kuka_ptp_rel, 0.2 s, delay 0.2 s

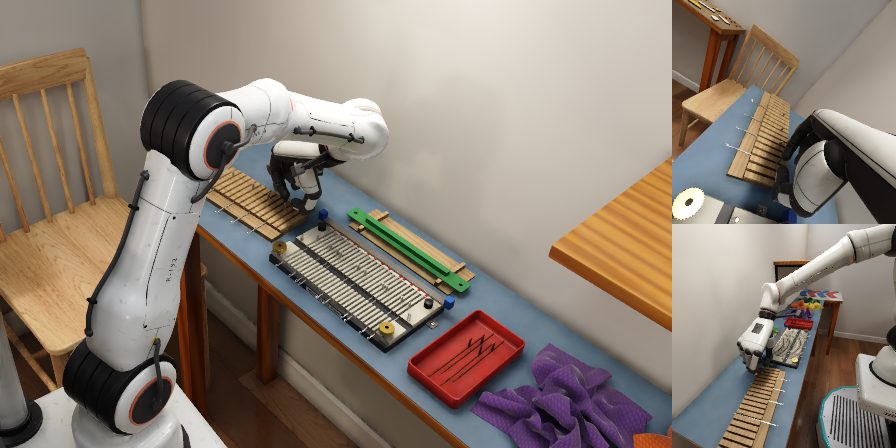R joints -14 19 100 29 69 -119, 558 278 36, 0 8 -100, 3 100 8, 2, tips 24 50 155, 26 84 157, 9 61 105, -14 57 94, -31 56 84. Torso joints 339. Base. Camera -182 -648 936, 53 57 -62, 77 -63 8

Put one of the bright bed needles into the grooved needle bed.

PTP_REL {A1 -0.03, A2 -0.01, A3 -0.02, A4 -0.01, A5 0.00, A6 0.05}
GRIP(1.7)
